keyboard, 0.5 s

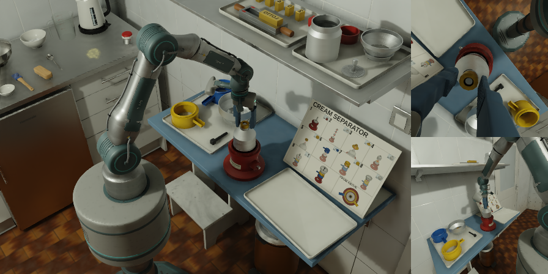R 86 1208 1427, 0 100 1, -94 0 34, 43. Base. Camera 1449, -3 67 74, 100 4 0

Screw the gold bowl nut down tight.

> d5 s21 q62
